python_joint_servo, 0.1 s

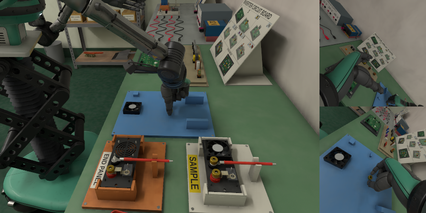R joints -63 114 30 80 159 -44 -98, 475 -394 19, 0 0 -100, 41 91 0, 11, tips 15 29 125, 15 65 126, 6 44 74, -10 40 66, -22 39 59. L joints 4 15 -23 144 6 -58 97, 448 10 268, 41 -88 -21, -88 -45 13, 96, tips 15 12 123, 21 -106 124, 4 -106 125, -13 -107 122, -28 -104 102. Torso joints 235. Camera 301 -926 399, 21 80 -56, 96 -27 -3
right.servo_j([-1.092, 1.994, 0.518, 1.397, 2.780, -0.762, -1.711])
right.gripper.move(0.011)
right.move_thumb(0.015, 0.029, 0.125)
right.move_index(0.015, 0.065, 0.126)
right.move_middle(0.006, 0.044, 0.074)
right.move_ring(-0.010, 0.040, 0.066)
right.move_little(-0.022, 0.039, 0.059)
left.servo_j([0.065, 0.257, -0.406, 2.506, 0.102, -1.011, 1.685])
left.gripper.move(0.096)
left.move_thumb(0.015, 0.012, 0.123)
left.move_index(0.021, -0.106, 0.124)
left.move_middle(0.004, -0.106, 0.125)
left.move_ring(-0.013, -0.107, 0.122)
left.move_little(-0.028, -0.104, 0.102)
torso.move(0.235)

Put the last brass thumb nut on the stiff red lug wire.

right.servo_j([-1.111, 1.999, 0.529, 1.388, 2.789, -0.757, -1.721])
right.move_index(0.015, 0.064, 0.126)
right.move_little(-0.021, 0.040, 0.059)
